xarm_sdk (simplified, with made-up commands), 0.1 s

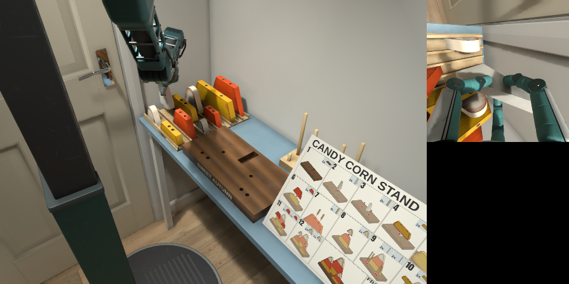R 304 458 160, 2 66 -75, 42 68 61, 28, tips 0 -21 149, 17 10 150, -23 13 152. Base. Camera -94 -629 780, 39 67 -63, 86 -51 -2
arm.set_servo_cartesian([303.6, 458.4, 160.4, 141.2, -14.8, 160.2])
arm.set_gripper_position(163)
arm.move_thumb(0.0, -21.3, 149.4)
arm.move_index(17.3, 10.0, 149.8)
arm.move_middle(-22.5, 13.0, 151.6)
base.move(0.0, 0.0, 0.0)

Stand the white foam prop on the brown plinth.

arm.set_servo_cartesian([324.1, 431.1, 191.5, 138.1, -14.6, 169.9])
arm.set_gripper_position(79)
arm.move_thumb(0.0, -16.8, 147.3)
arm.move_index(8.9, 4.8, 145.5)
arm.move_middle(-7.3, 4.9, 144.6)
base.move(-0.1, 0.0, 0.0)
